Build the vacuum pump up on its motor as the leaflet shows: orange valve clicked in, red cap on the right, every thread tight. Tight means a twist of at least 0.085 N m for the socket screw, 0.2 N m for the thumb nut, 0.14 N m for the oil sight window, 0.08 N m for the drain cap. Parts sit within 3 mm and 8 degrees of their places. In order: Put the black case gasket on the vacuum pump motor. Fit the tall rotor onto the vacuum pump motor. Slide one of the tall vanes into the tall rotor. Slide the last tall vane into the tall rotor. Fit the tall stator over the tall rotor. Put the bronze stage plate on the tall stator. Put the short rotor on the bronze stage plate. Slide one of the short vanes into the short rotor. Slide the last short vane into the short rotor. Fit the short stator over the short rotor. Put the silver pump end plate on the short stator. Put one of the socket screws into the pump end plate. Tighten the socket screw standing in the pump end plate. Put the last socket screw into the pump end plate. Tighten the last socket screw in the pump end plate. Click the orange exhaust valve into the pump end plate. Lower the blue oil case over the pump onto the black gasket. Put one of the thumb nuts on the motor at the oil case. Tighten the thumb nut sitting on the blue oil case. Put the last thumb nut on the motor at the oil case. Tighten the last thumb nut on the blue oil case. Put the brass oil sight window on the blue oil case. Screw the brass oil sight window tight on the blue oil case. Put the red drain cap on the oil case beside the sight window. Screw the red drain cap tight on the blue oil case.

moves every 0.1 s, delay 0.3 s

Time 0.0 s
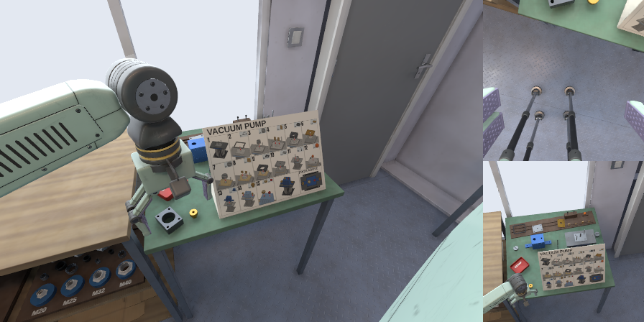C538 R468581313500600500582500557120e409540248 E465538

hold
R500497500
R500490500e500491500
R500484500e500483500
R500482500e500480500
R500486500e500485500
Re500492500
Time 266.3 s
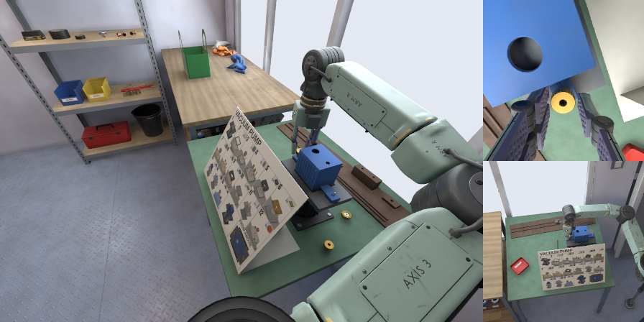C542 R547594371500600500400500493031e576553287 E500542

R500499499500439500500
R500500500500440500500e500502501
R500501501500439500500e499494498
R501500500500439500500
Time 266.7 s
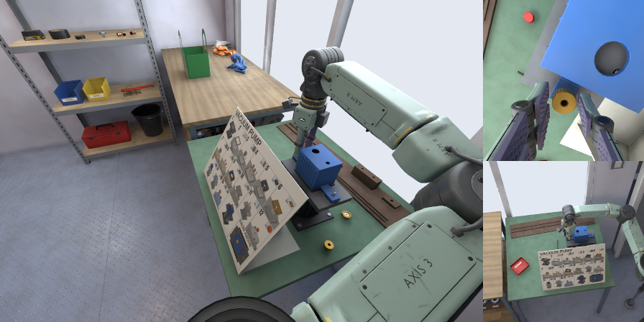C542 R547594371500600500441500419031e576552287 E500542

R500499499500439500500
R500500499500440500500e500498499
R500500499500443500469
R501500499500464500500
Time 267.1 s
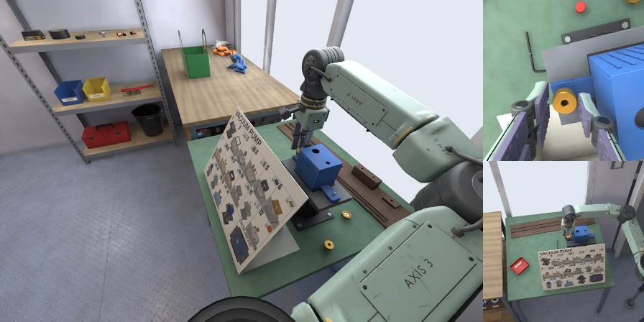C542 R547594371500600500524500403031e576553287 E500542

hold
hold
R500500500500500500500
hold
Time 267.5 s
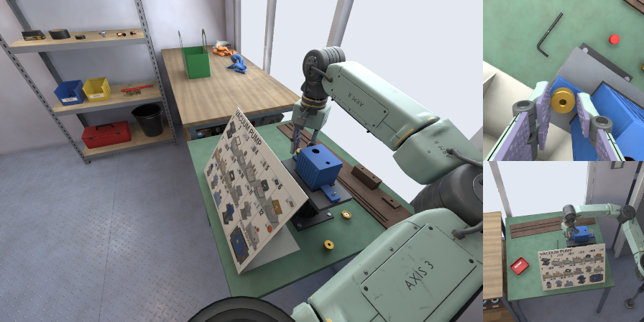C542 R547594370500600500583500444025e577553287 E500542

R500500500500504500500
R500500500499524500500e498492499
R500500500499545500500
R500500500500557500500
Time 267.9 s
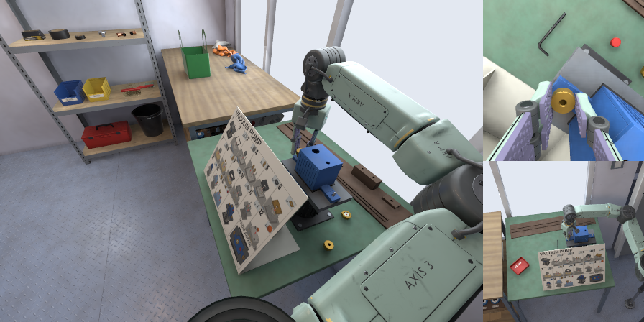C542 R547594370500600500584500446024e577553287 E500542

R500500500500559499500
R500500500500559499500
R500500500500559500500
R500500500500559500500
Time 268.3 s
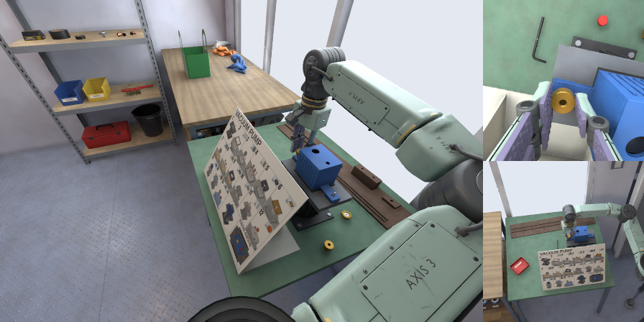C542 R547594370499600500545500411023e576550286 E500542

R500500500500559500500
R500500500500559500500e498496500
R500500500499559500500
R500500500499559500500e501503501
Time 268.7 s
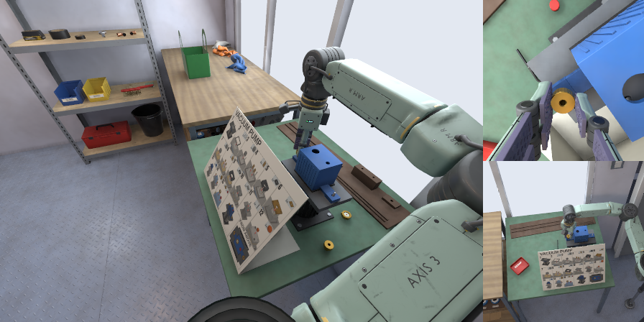C542 R547594370500600500463500407023e575545285 E500542

R500500500500559500500e502503499
R500500499500559500500
R500500499500560500500e500500500
R500501499500560500500
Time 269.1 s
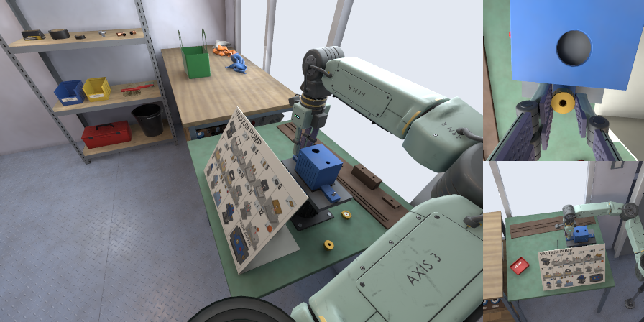C542 R547594371500600500406500466023e574543285 E500542

R500501499500559500500e501503501
R500501499500559500500e501503501
R500501499499558500500
R500501499500560500500e500500500
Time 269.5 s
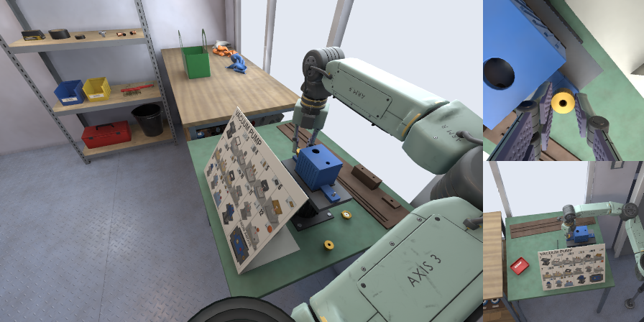C542 R547595371500600500412500547023e574543284 E500542

R500501499500560500500e501502500
R500501499500559501500
R500501500500559501500e500501501
R500501500500559500500
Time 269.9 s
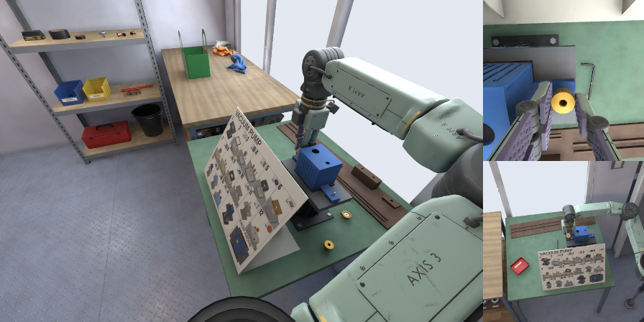C542 R547595371501600501478500597023e574543284 E500542

R500501500500555500500e498496499
R500501500500536500500
R500501500500514500510
R499501500500502500507
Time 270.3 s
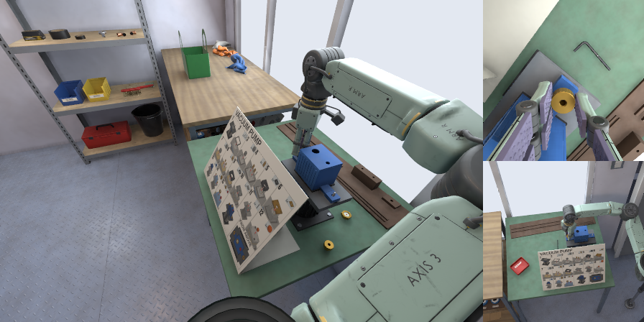C542 R547594371500600500558500582023e574542284 E500542

hold
R500499500
hold
hold
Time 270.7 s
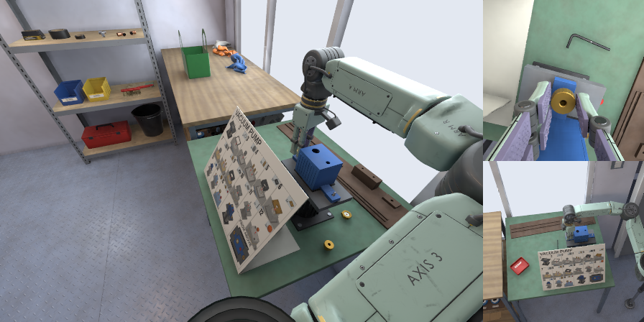C542 R547595370500600500581500559030e573541284 E500542

hold
R500500500500477500500
R500500501500453500500
R499501501499442500500
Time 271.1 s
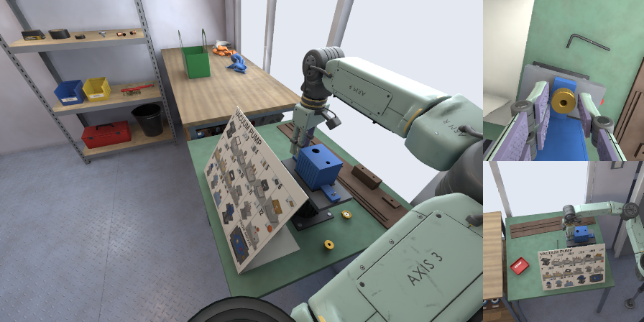C542 R547594370500600500580500559031e573541284 E500542

R499500501499441500500
R500500500500440500500
R500500500500440500500
R500501500500441500500
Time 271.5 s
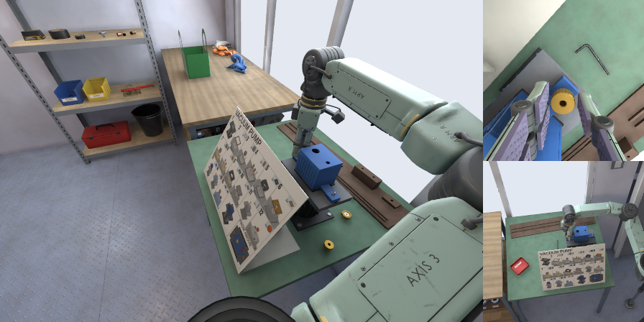C542 R547594371500600500531500595031e574544285 E500542

R499500501500441500500
R500500500500443500500
R499500500500442500500
R500500500500441500500e501503501
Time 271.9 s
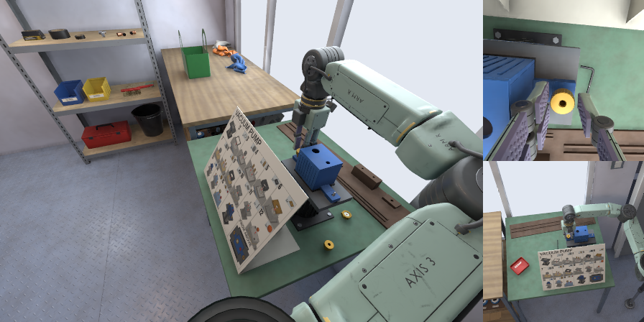C542 R547594371500600500448500585031e576549286 E500542

R500500500500440500500e500499500
R500500500500442500500
R500500500500442500500
R500500500500441500500e500498499
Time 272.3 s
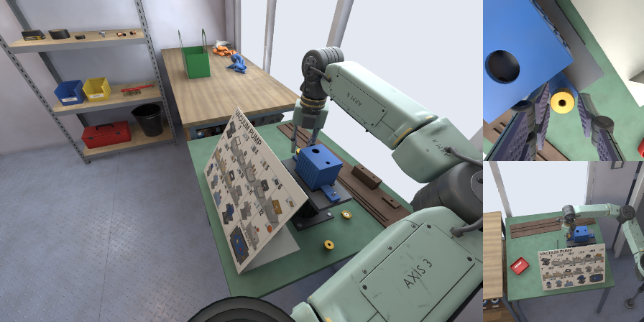C542 R547595371500600500402500518031e576553287 E500542

R500500500500440500500
R500499500500442500500
R500500500500441500500e499498501
R500500500500441500500e499493498
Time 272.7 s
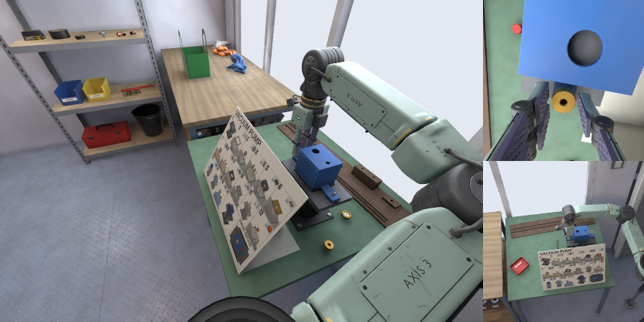C542 R547595371500600500421500439031e576553287 E500542

R500499499500442500500
R500500500500442500500
R500501500500440500500e500498499
R501501499500440500500
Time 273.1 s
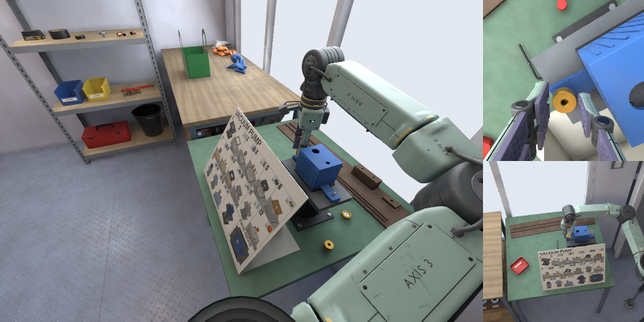C542 R547594371500600500494500400031e576552287 E500542

R501499499500444500469
R500500500500462500500
hold
hold
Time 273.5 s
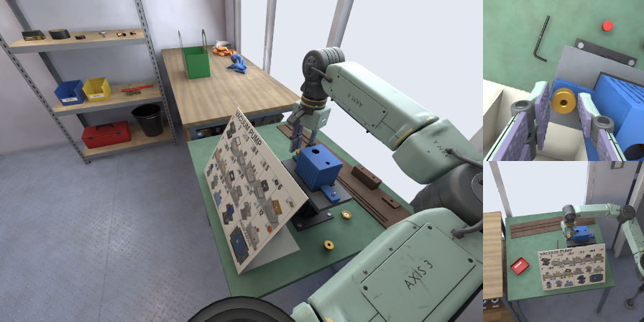C542 R547595371500600500571500429031e577553287 E500542

hold
hold
R500500500500500500500
hold
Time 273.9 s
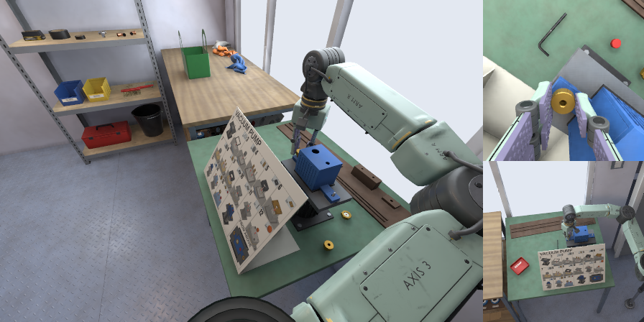C542 R547595371500600500585500447024e577555288 E500542

R500500500500504500500
R500500500500523500500e499492497
R499500500500545500500
R499500500500556500500
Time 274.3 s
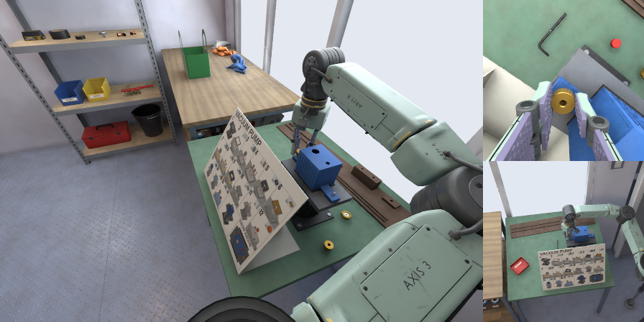C542 R547595370500600500585500447024e577555288 E500542

R499500500500559500500
R500500500500560500500
R500500500500560500500
R500500500500558500500
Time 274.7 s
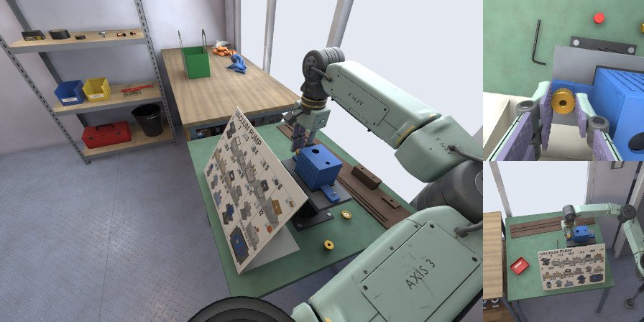C542 R547595370500600500537500407023e576551286 E500542

R499500500500558500500
R500500500500559500500
R500500500500560500500e499497500
R500500500500559500500
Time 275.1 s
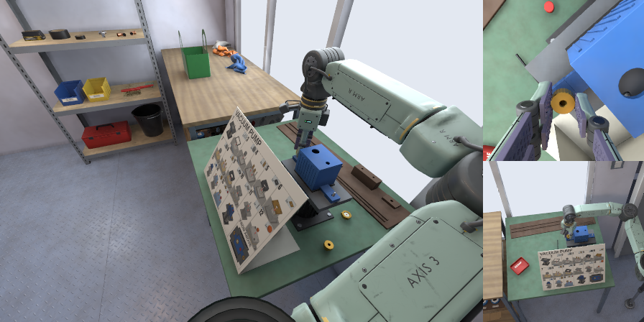C542 R547595370500600500456500410023e575546285 E500542

R500500500500559500500e498497500
R500500500500559500500e500502501
R500500500500558500500
R500500500500560500500e500501501
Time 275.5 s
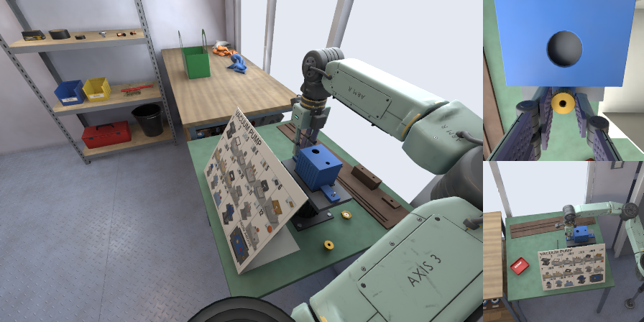C542 R547595370500600500403500475023e574543284 E500542

R500500500500560500500e500501501
R500500500500559500500
R500500500500559500500e500501502
R500500500500560500500
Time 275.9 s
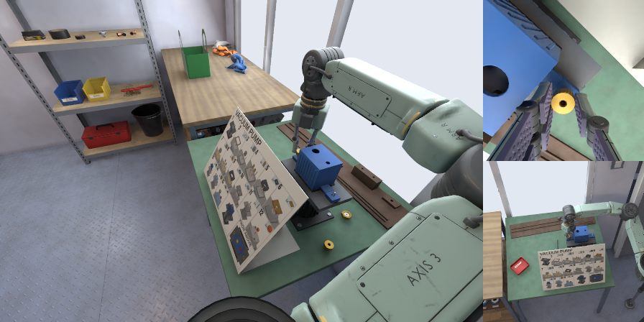C542 R547594371500600500417500556023e574543285 E500542

R500500500500559500500e501503501
R500500500500559500500e501503501
R500500500500558500500
R500500500500559500500
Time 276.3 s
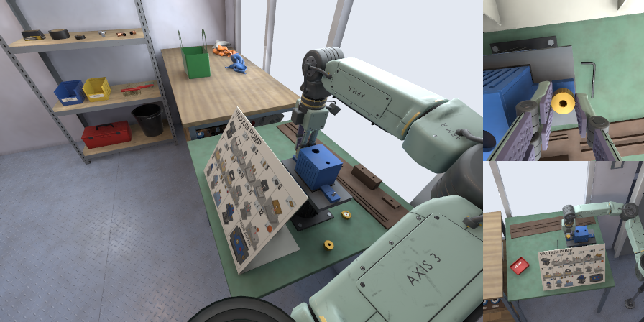C542 R547595371500600500487500599023e574543285 E500542

R500500500500556500500
R500500500500536500500
R500500500500514500510
R500500500500502500507
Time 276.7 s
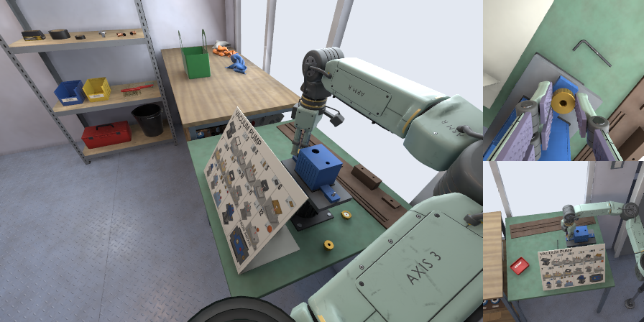C542 R547595371500600500565500576023e573541284 E500542

R500500500500500500500
hold
hold
hold
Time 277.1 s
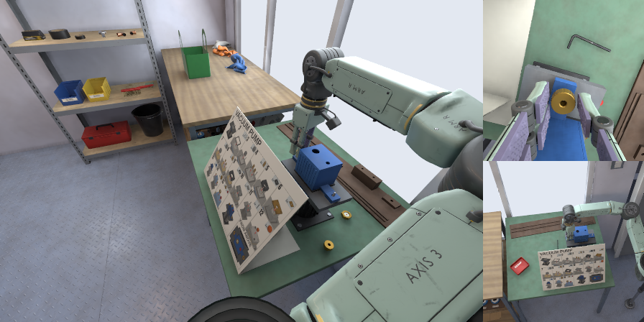C542 R547595371500600500580500560031e572538284 E500542

R500500500500477500500
R500500500500454500500
R500500500500443500500
R500500500500442500500
R499500500500441500500
R499500501500441500500e504516505
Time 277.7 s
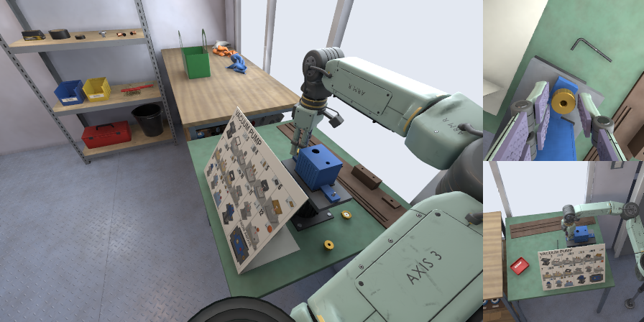C542 R547595371500600500557500582031e573541284 E500542

R500500500500442500500
R500500500500441500500
R500500500500442500500
R499501500500441500500
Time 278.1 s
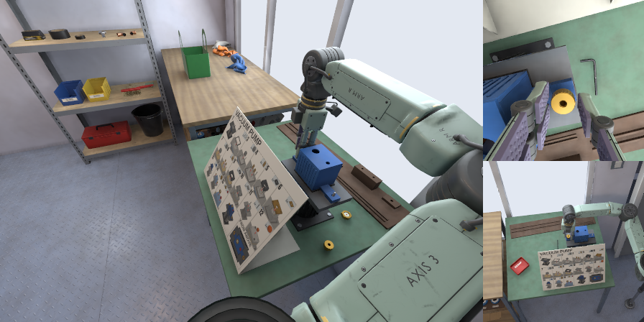C542 R547595371500600500478500598031e575546286 E500542

R499500501500441500500
R500500500500441500500
R500500500500442500500e500498499
R500500500500442500500
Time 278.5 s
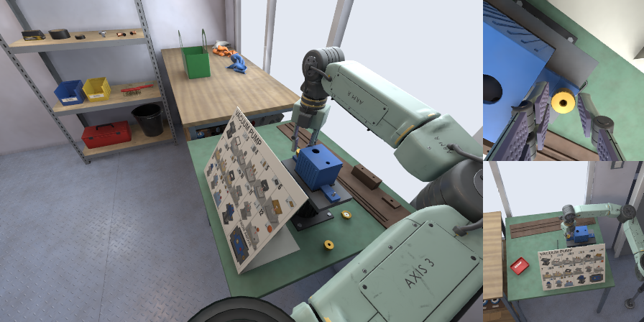C542 R547595371500600500413500549031e576551287 E500542

R500499500500441500500
R500500500500441500500e500501500
R500501500500442500500e499495498
R500500500500441500500
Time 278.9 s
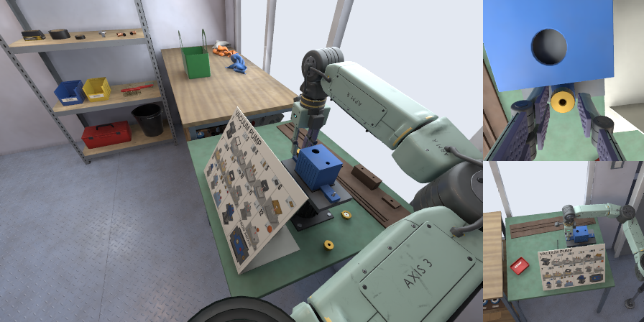C542 R547595371500600500405500468031e576553287 E500542

R500499500500441500500
R500500500500442500500e500498499
R500500499500441500500
R501500499500440500500e501501500
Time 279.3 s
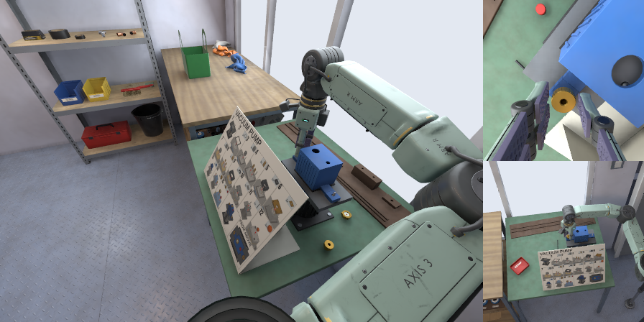C542 R547594371500600500461500408031e576553287 E500542

R501500500500439500500e500500501
R501500500500444500469e499494498
R500500499500464500500
R500500499500486500500
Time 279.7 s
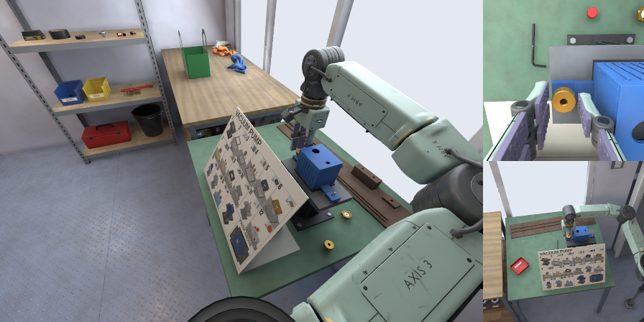C542 R547594371500600500544500410031e577554287 E500542

R500500500
hold
hold
hold
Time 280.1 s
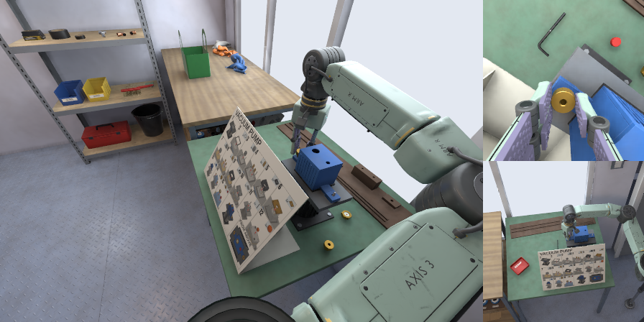C542 R547594370500600500584500446024e576552287 E500542

hold
R500500500500504500500
R500500500500524500500
R500500500500545500500
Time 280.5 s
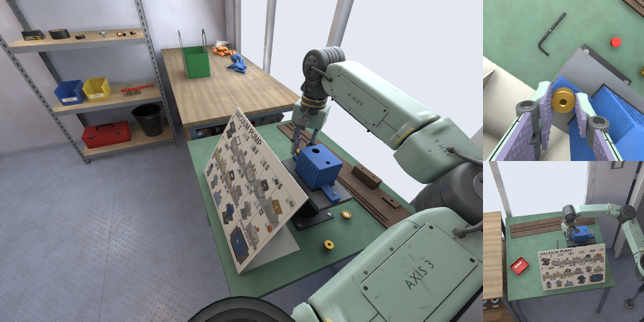C542 R547594370500600500584500446024e576552287 E500542

R500500500500556500500
R500500500500558500500
R500500500500559500500
R500500500500558500500
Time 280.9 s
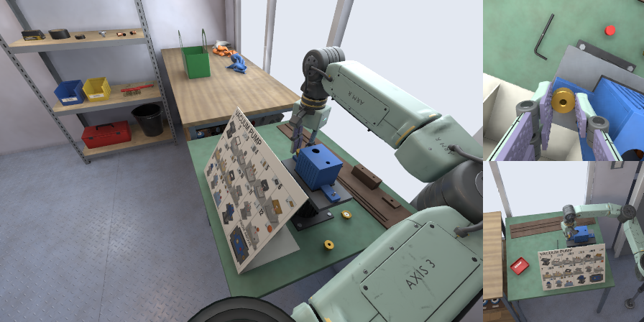C542 R547594370500600500562500422023e576551286 E500542

R500500500500559500500e495483496
R500500500500560500500e497490498
R500500500500559500500e499498500
R500500500500559500500
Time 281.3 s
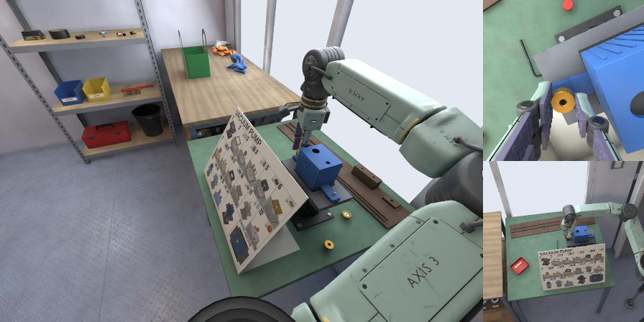C542 R547594370500600500484500401023e575546285 E500542

R500500500500558500500e501502501
R500500500500560500500
R500500500500560500500e500501501
R500500500500558500500e500503501
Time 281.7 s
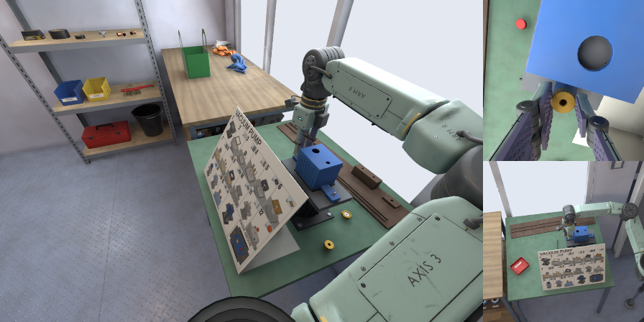C542 R547594371500600500415500447023e574542284 E500542

R500500500500558500500
R500500499500559500500e501502501
R500500499500559500500
R500500500500560500500e500500500
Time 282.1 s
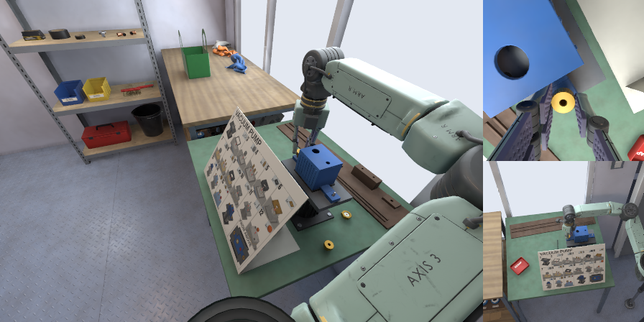C542 R547594371500600500404500529023e574543285 E500542

R499500500500558500500e501504501
R499500500500559500500
R499500500500559500500e499497499
R500500500500558500500e500501501
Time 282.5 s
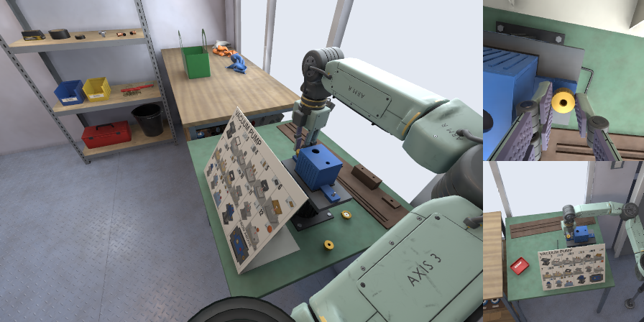C542 R547595371500600500458500591023e574543285 E500542

R500500500500559500500
R499500500500555500500
R499500500500536500500
R499500500500514500510
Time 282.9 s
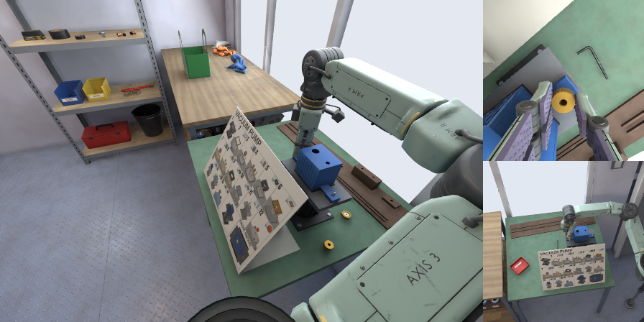C542 R547595371500600500540500592023e574543285 E500542

R500500500500502500507
hold
hold
hold
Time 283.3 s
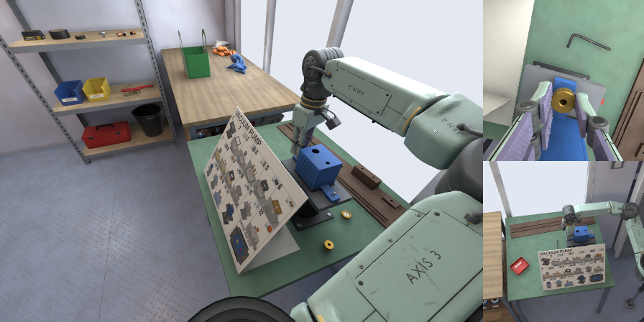C542 R547595370500600500581500559024e573540284 E500542

R500500500
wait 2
R500500500500477500500
R500500500500454501500
R500500500500443501500
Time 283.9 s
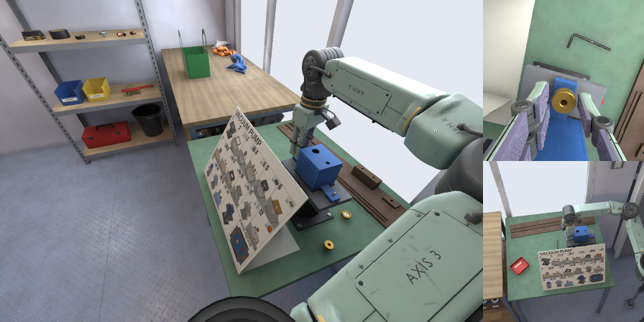C542 R547595370500600500580500559031e573540284 E500542

R500500500500441500500e505517505
R499500501500440500500
R499501501500442500500
R500501500500441500500
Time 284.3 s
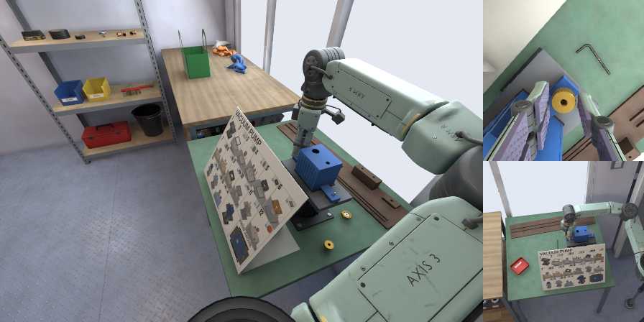C542 R547595371500600500530500595031e574544285 E500542

R499500500500441501500
R500500500500441500500
R500500500500442500500
R500500500500442500500e500501500
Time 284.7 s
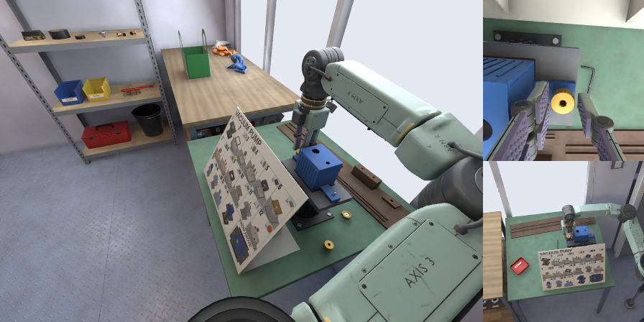C542 R547595371500600500449500586031e576550287 E500542

R500500500500441500500e499496500
R500500500500441500500
R500500500500442500500
R500500500500442500500e500498499
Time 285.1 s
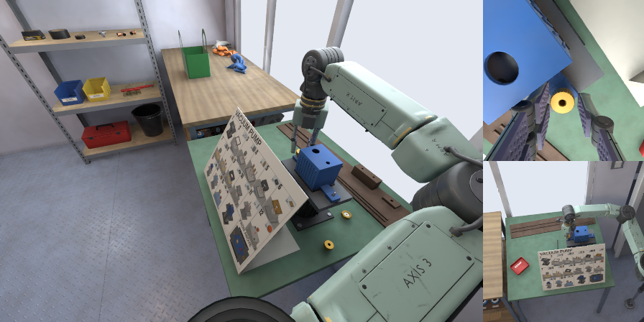C542 R546595371500600500402500519031e576553288 E500542

R500500500500441500500
R500499500500441500500
R500500500500442501500e500503502
R500500500500441500500e499494498
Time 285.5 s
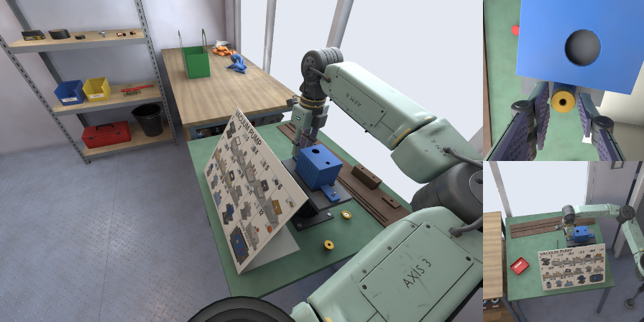C542 R547595371501600500421500439031e576553288 E500542

R501500500500441500500
R500499500500442500500
R500500500500442500500e500500500
R500500500500440500500e499494499
